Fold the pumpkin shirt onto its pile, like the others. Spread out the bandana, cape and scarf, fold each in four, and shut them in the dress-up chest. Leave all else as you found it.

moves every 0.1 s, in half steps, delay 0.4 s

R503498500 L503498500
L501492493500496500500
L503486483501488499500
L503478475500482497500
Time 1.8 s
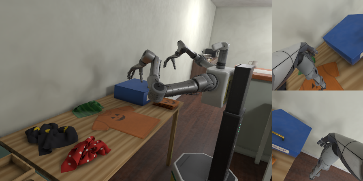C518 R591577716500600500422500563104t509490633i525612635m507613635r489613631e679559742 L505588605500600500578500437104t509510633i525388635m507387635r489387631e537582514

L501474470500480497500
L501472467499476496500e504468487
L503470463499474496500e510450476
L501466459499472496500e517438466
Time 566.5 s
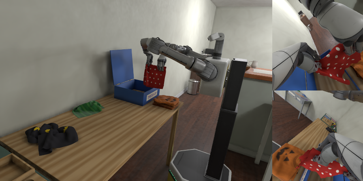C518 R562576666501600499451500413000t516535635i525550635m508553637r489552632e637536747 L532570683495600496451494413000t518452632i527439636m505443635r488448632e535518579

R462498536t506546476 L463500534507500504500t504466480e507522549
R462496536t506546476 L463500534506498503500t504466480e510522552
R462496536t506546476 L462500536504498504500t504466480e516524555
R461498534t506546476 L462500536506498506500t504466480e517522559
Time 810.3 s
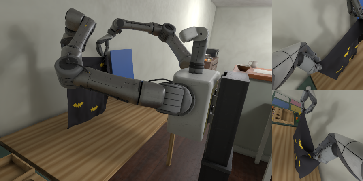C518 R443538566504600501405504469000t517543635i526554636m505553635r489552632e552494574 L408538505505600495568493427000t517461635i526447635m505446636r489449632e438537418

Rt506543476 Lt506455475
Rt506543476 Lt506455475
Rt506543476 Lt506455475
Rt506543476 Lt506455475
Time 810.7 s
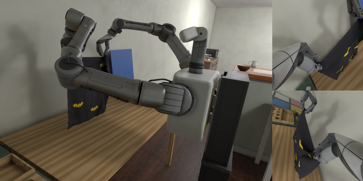C518 R443538566504600501405504469000t517543635i526554636m505553635r489552632e552494574 L408538505505600495568493427000t517461635i526447635m505446636r489449632e438537418

Rt506543476 Lt506455475
Rt506543476 Lt506455475
Rt506543476 Lt506455475
Rt506543476 Lt506455475
Rt506543476 Lt506455475
Rt506543476 Lt506455475
Rt506543476 Lt506455475
Rt506543476 Lt506455475
Rt506543476 Lt506455475
Rt506543476 Lt506455475
Rt506543476 Lt506455475
Rt506543476 Lt506455475
Rt506543476 Lt506455475
Rt506543476 Lt506455475
Rt506543476 Lt506455475
Rt506543476 Lt506455475
Rt506543476 Lt506455475
Rt506543476 Lt506455475
Rt506543476 Lt506455475
Rt506543476 Lt506455475
Rt506543476 Lt506455475
Rt506543476 Lt506455475
Rt506543476 Lt506455475
Rt506543476 Lt506455475
Rt506543476 Lt506455475
Rt506543476 Lt506455475
Rt506543476 Lt506455475
Rt506543476 Lt506455475
Rt506543476 Lt506455475
Rt506543476 Lt506455475
Rt506543476 Lt506455475
Rt506543476 Lt506455475
Rt506543476 Lt506455475
Rt506543476 Lt506455475
R501498499t506543476 L501498499t506455475
R493492501501502501500t506543476 L494496500501500501500t506455475
R483486503501504504500t506543476 L484492501504500504500t506455475
R475480506499504507500t506543476 L475490503506498506500t506455475
R468478507497506508500t506543476 L466488503507498507500t506455475
R459476510497506511500t506543476 L460488506509498508500t506455475
R456478510499508513500t506543476 L456490507510498510500t506455475
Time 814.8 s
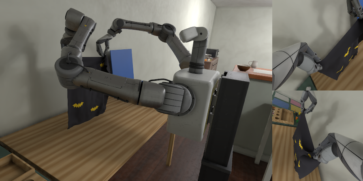C518 R443538566504600501405504469000t517543635i526554636m505553635r489552632e552494574 L408538505504600495568494427000t517461635i526447635m505446636r489449632e438537418

R453482510499508513500t506543476e459510482 L456492507511498511500t506455475
R452486509499508513500t506543476e456512479 L453494507511498511500t506455475
R451490507499508513500t506543476e455518480 L451496507511498511500t506455475
R448496510497508514500t506543476e452524483 L446500509511496511500t506455475
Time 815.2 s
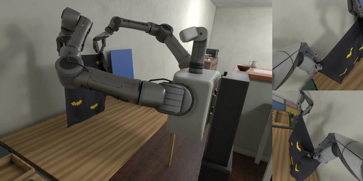C518 R435534568498600499404498473000t517543635i526554636m505553635r489552632e547495572 L400536507500600500569500428000t517461635i526447635m505446636r489449632e439537419

R441500512499508516500t506543476 L439500510511496511500t506455475
R438500512499510516500t506543476 L438502512511498511500t506455475
R442500510499510516500t506543476 L442504510511498511500t506455475
R452498506499508516500t506543476 L452506506510496510500t506455475
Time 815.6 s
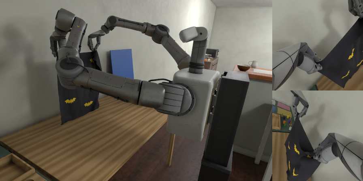C518 R424531570490599498403490478000t517543635i526554636m505553635r489552632e540497568 L390535509493599507570510429000t517461635i526448635m505446636r489449632e439538420

R470500502500508511500t506543476 L469506500507496510500t506455475
R491504494t506543476 L490512496t506455475
R514516486501504501500t506543476 L513524487500500500500t506457476
R528532480501502496500t506543476e516490510 L527534481496500496500t506457476
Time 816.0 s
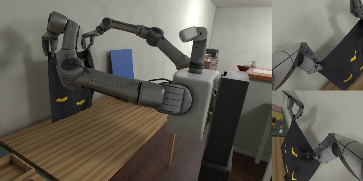C518 R410531573480598497403480485000t517543635i526554636m505553635r489552632e530502564 L376536512486598515570520431000t517461635i526448635m505446636r489449632e439539423

R537544477500500492500t506543476e518490510 L534542477494500494500t506457476
R538546476501500490500t506543476 L538544476493500493500t506457476
R538544476501498490500t506543476 L537544477494500492500t506457476
R537540477500498492500t506543476 L535540479494500492500t506457476e497520475
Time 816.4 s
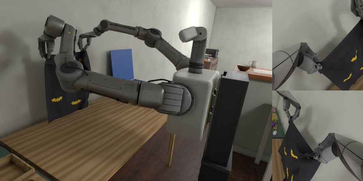C518 R406533572476597498404476488000t517543635i526554636m505553635r489552632e529502564 L373539512483597517570524433000t517459634i526448635m505449635r489449632e438543421

R535538479500498492500t506543476 L534538480493500493500t506457476
R534538480501496490500t506543476e509498506 L534536480493500493500t506457476
R534536480501496493500t506543476e506494506 L534536480494500494500t506457476
R535538479501498493500t506543476e507496504 L532538479494500494500t506457476
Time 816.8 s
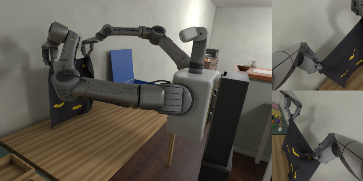C518 R414543568482598499402482488000t517543635i526554636m505553635r489552632e536499567 L380549507487598513571519433000t517459634i526448635m505449635r489449632e437549414

R535538479500498492500t506543476e506500503 L535540479496500493500t506457476
R535536479500496492500t506543476 L535536481494502492500t506457476
R535538479500496492500t506543476 L534538480493500493500t506457476
R534538480503498492500t506543476 L534536480494500494500t506457476
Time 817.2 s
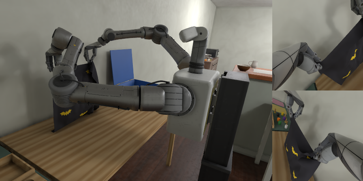C518 R420551563488599499402488486000t517543635i526554636m505553635r489552632e540496569 L387557503491599509572513432000t517459634i526448635m505449635r489449632e436553408

R534538480503498492500t506543476 L534538480494500494500t506457476
R535536479501498493500t506543476 L535536479493500493500t506457476
R535536479501496493500t506543476e500500500 L535536479493500493500t506457476
R537538480501496493500t506543476e497498497 L534536480494502494500t506457476
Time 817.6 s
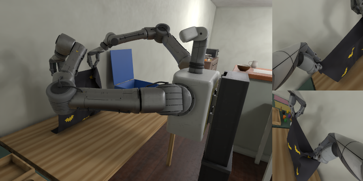C518 R428560559493600499402493483000t517543634i526554636m505553635r489552632e543495569 L394565499495600505573507432000t517459634i526448635m505449635r489449632e436558403

R535538479500496494500t506543476e497498497 L534538480496502496500t506457476
R535538479500496494500t506542476 L535536479496500496500t506457476
R537538477t506542476 L534534477497500494500t506457476
R537538477500496497500t506542476 L534536477496500496500t506457476
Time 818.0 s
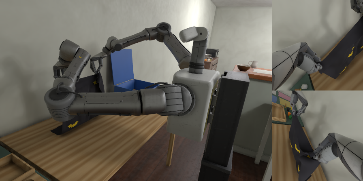C518 R435568555499600501402499482000t517543634i526554636m505553635r489552632e545493569 L401574494499600501573501432000t517459634i526448635m505449635r489449632e437562398

R535538476500496497500t506542476 L535536479496500496500t506457476
R535538479501496496500t506542476e496504501 L535536479t506457476
R535538479501496496500t506542476e499512510 L534536477496500496500t506457476
R535538479500496497500t506542476e500518517 L534536477496500496500t506457476
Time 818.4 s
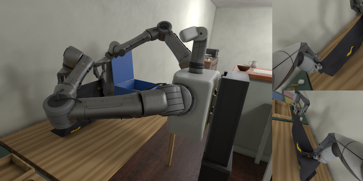C518 R442577551502600501402502479000t517543634i526554636m505553635r489552632e546491568 L408582490502600498573497431000t517459634i526448635m505449635r489449632e438567392

R537538477500496497500t506542476e500522520 L535536479496500496500t506457476
R535540479501496496500t506542476e499528524 L532534479496500496500t506457476
R534540477500496497500t506542476e499536530 L532534479t506457476
R532540476500496497500t506542476e500542537 L531534477496500496500t506457476
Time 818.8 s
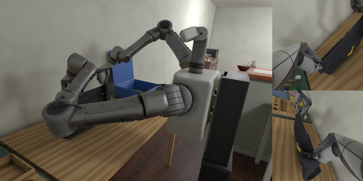C518 R449585546505600502403505476000t517543634i527554636m505553635r489552632e547490568 L415590485504600496573494431000t517459634i526448635m505449635r489449632e440571387

R532538476500496497500t506542476e500546537 L531536477t506457476
R531540477500496497500t506542476 L531536477499500496500t506457476
R530540476500496497500t506542476 L530536476499502496500t506457476
R528540474499494499500t506542476 L527536473t506457476
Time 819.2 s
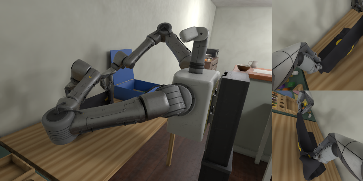C518 R455593541507600503404508473000t517543634i527554636m505553635r489552632e548494572 L421598481507600494573491432000t517459634i526448635m505449635r489449632e441575382

R528540472499494499500t506542476 L524538470499500499500t506457476
R525540469501496499500t506542476 L525538469t506457476
R525540466501496499500t506542476 L524536467497500497500t506457476
R524542465499494499500t506542476 L521536465t506457476
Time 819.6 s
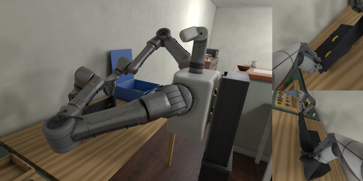C518 R461602536509600504405510471000t517543634i527554636m505553635r489552632e548502578 L428606476509599492572488432000t517459634i526448635m505449635r489449632e444580377

R521542465499494499500t506542476 L520536466t506457476
R517542466501494499500t506542476 L518538465497500500500t506457476
R517540466501494499500t506542476 L515538465t506457476
R514540466499496499500t506542476 L513536465499500499500t506457476
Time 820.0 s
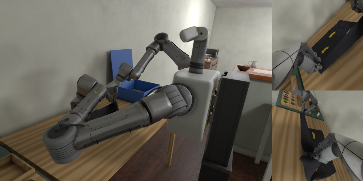C518 R466610530510599505406511467000t517543634i527554636m505553635r489552632e546510582 L432614469510599491572487432000t517459634i526448635m505449635r489449632e448584370

R511540466499496499500t506542476 L511536466t506457476
R508542469500496500500t506542476e469536492 L508536466499500499500t506457476
R507542467501494499500t506542476e467538490 L508538466t506457476
R507542465t506542476e467542490 L505538463t506457476
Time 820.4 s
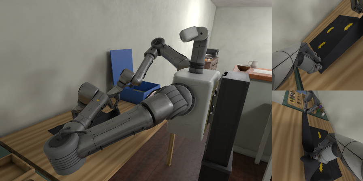C518 R470619523511599505408512463000t517543634i527554636m505553635r489552632e541519584 L436622462511599490572485432000t517459634i526448635m505449635r489449632e452587362

R505542463500496500500t506542476 L504536462499500499500t506457476
R503542463500496500500t506542476 L503536460t506457476
R497540463500496500500t506542476 L500536460t506457476
R494538463500496500500t506542476 L496536462t506457476
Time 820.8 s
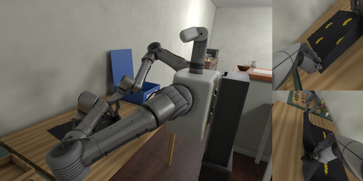C518 R471628516512599506409513460000t517543634i527554636m505553635r489552632e535528583 L438630455512599489572484432000t517459634i526448635m505449635r489449632e457589355

R491540466500494500500t506542476 L493536462t506457476
R489540469500494500500t506542476 L493534465499500499500t506457476
R487534470500496500500t506542476 L491530469t506457476
R487528473500496500500t506542476 L491524472t506457476
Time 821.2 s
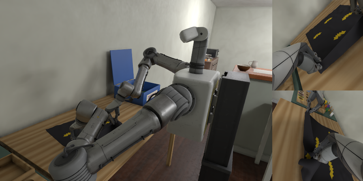C518 R471637508512599506410514458000t517543634i527554636m505553635r489552632e528537580 L438638447512599489572483432000t517459634i526448635m505449635r489449632e463589347

R490522479499496501500t506542476 L493518479t506457476
R493516484499496501500t506542476 L496512484t506457476
R497508492t506542476 L499506493t506457476
Rt506542476 Lt506457476
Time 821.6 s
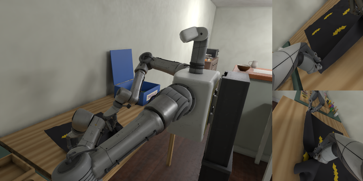C518 R469645501513599507412515455000t517543634i527554636m505553635r489552632e522545575 L436646439513598488571482432000t517459634i526448635m505449635r489449632e468589341

Rt506542476 L503498500t506457476
Rt506542476 Lt506457476
Rt506542476 Lt506457476
Rt506542476 Lt506457476
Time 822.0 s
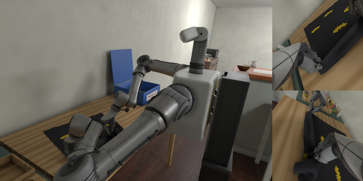C518 R467649497513599507413515452000t517543634i527554636m505553635r489552632e519550572 L434649436513598488571482432000t517459634i526448635m505449635r489449632e470589339

R503498503t506542476 L501498501t506457476
Rt506542476 Lt506457476
R503498503t506542476 Lt506457476
Rt506542476 Lt506457476
Rt506542476 Lt506457476
Rt506542476 Lt506457476
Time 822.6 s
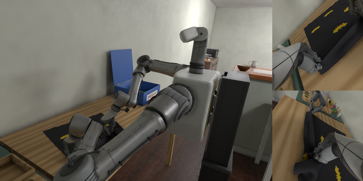C518 R467649497513599507413514452000t517543634i527554636m505553635r489552632e519550573 L434649436513598488571482432000t517459634i526448635m505449635r489449632e470589339

Rt504535481i493480490m501493495r500504501 Lt506457476
R504498501499500501500t499507495i498504500m502513500r499520502 Lt506457476
Rt495476500i500528501m501532501r500533502 Lt506457476
R504498501499500504500t494465501i499533500m500533501r500531499 Lt506457476
Rt494463501i499529498m499524500r500517498 Lt506457476
R503498500499500504500t497483499m499511499r500510498 Lt506457476
Rt499496499i499505499 Lt506457476
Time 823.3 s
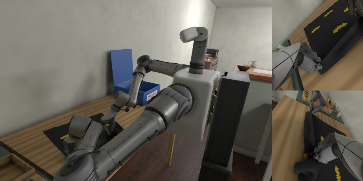C518 R467649497512599507413514452000t518545633i527557636m507557635r489558633e519550573 L434649436513598488571482432000t517459634i526448635m505449635r489449632e470589339

R501498501499500501500m500501500 Lt506457476
R501498501 Lt506457476
Lt506457476
R504496501 Lt506457476
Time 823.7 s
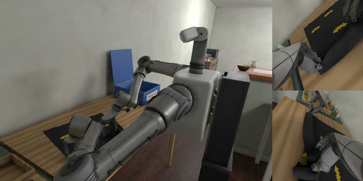C518 R467649497510599506413512452065t512509634i525591635m506591635r488588632e521552574 L434649436513598488571482432000t517459634i526448635m505449635r489449632e470589339

Lt506457476
R503494503 Lt506457476
Lt506457476
R503496503 Lt506457476
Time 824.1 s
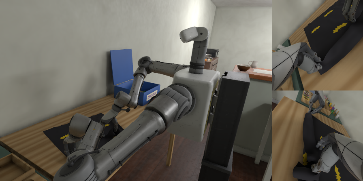C518 R467649497509599505413511452066t512510634i525592635m506592635r489592632e521552575 L434649436513598488571482432000t517459634i526448635m505449635r489449632e470589339

Lt506457476
Lt506457476
R503498500 Lt506457476
Lt506457476
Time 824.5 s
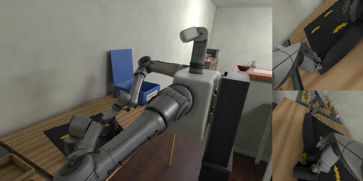C518 R467648498509599505413511452066t512510634i525592635m506592635r489592632e521551575 L434649436513598488571482432000t517459634i526448635m505449635r489449632e470589339

Lt506457476
Lt506457476
R504488501499502501500e500486500 Lt506457476
R506476506500504500500e503476503 Lt506457476
R509460508500506500500e507464504 Lt506457476
R510450513501506499500 Lt506457476
R514446520501508499500 Lt506457476
R519444524500512497500 Lt506457476
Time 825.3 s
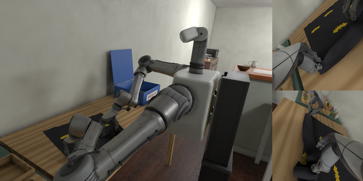C518 R467647498509599505412510453066t512510634i525592635m506592635r489592632e521550575 L434649436513598488571482432000t517459634i526448635m505449635r489449632e470589339

R523448531500514497500 Lt506457476
R527452535500514497500 Lt506457476
R531454542501516496500 Lt506457476
R534458548501518496500 Lt506457476
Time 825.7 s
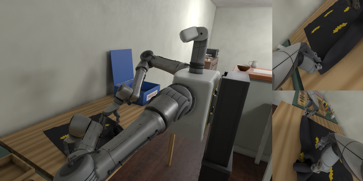C518 R469637501510599505410511458066t512510634i525592635m506592635r489592632e524542577 L434649436513598488571482432000t517459634i526448635m505449635r489449632e470589339

R537460554501518496500e552456524 Lt506457476
R541464558500516497500e560460525 Lt506457476
R543468559500516497500e564466527 Lt506457476
R544474561501518496500e564472524 Lt506457476
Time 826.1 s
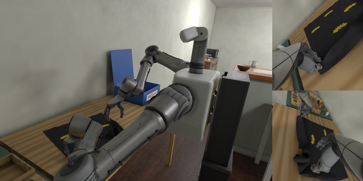C518 R475627509513599504406513468066t512510634i525592635m506592635r489592632e532532582 L434649436513598488571482432000t517459634i526448635m505449635r489449632e470589339

R541480561501518496500e561478521 Lt506457476
R538484561503516497500e562480519 Lt506457476
R537490562503516497500 Lt506457476
R536494561501518499500 Lt506457476
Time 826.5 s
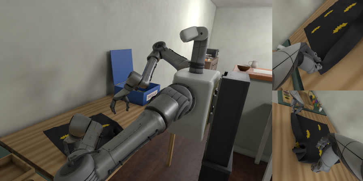C518 R483620521515599502403515481066t512510634i525592635m506592635r489592632e545525588 L434649436513598488571482432000t517459634i526448635m505449635r489449632e470588339

R536494561501520499500 L501496501t506457476
R537496562500518500500 Lt506457476
R537496562500518500500 L503498500t506457476
R537496562501518499500e559496508 Lt506457476
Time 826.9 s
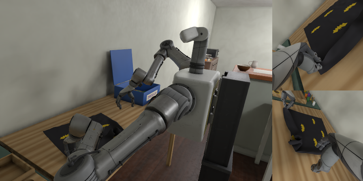C518 R491617534517599501402517493066t512510634i525592635m506592635r489592632e559521593 L434649436513598488571482432000t517459634i526448635m505449635r489449632e470589339

R537498559501518499500e557494505 Lt506457476
R534498554500516500500 Lt506457476
R529500545500514500500 Lt506457476
R523498537501510499500 Lt506457476
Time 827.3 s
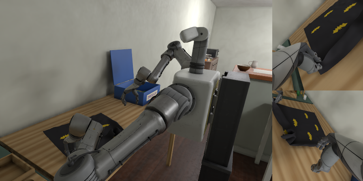C518 R498616547516599498402516507066t512510634i525592635m506592635r489592632e575522597 L434649436513598488571482432000t517459634i526448635m505449635r489449632e470589339

R514498523501506499500 Lt506457476
R507498510 Lt506457476
R501500501500502500500 Lt506457476
Lt506457476
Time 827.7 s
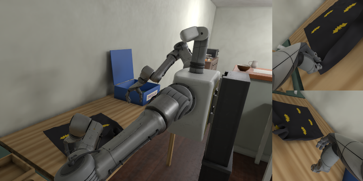C518 R504616557516599496403517517066t512510634i525592635m506592635r489592632e587522598 L434649436513598488571482432000t517459634i526448635m505449635r489449632e470589339

R501498499 Lt506457476
Lt506457476
R496498501 Lt506457476
R483500503500502500500 Lt506457476
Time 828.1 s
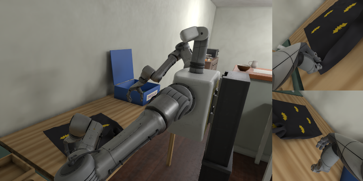C518 R505616560517599496403517520066t512510634i525592635m506592635r489592632e590522598 L434649436513598488571482432000t517459634i526448635m505449635r489449632e470589339

R469502503500504500500 Lt506457476
R459504504500506500500 Lt506457476
R451506507500508500500 Lt506457476
R446508509501508501500e439498493 Lt506457476
R443510509501508501500 Lt506457476
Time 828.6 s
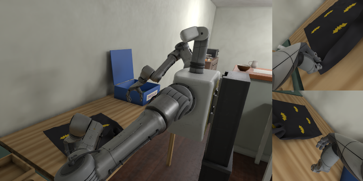C518 R503616560517599496404517520066t512510634i525592635m506592635r489592632e588522598 L434649436513598488571482432000t517459634i526448635m505449635r489449632e470589339

R443512509501510501500 Lt506457476
R445516507500510500500 Lt506457476
R446516509501508501500 Lt506457476
R448518510501508501500 Lt506457476
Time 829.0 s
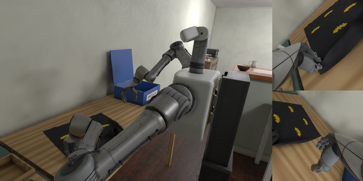C518 R493618562517598495405518525066t512510634i525592635m506592635r489592632e578522597 L434649436513598488571482432000t517459634i526448635m505449635r489449632e470589339

R449518509501508501500 Lt506457476
R451520507501510501500e446512486 Lt506457476
R449522509501512501500 Lt506457476
R446524509501512501500 Lt506457476
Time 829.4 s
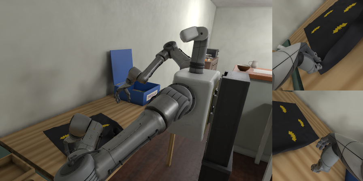C518 R481621563517598494407518531066t512510634i525592635m506592635r489592632e566523596 L434649436513598488571482432000t517459634i526448635m505449635r489449632e470589339

R446528509501512501500 Lt506457476
R448532507500512503500 Lt506457476
R451538507500512503500 Lt506457476
R453540507501512501500 Lt506457476
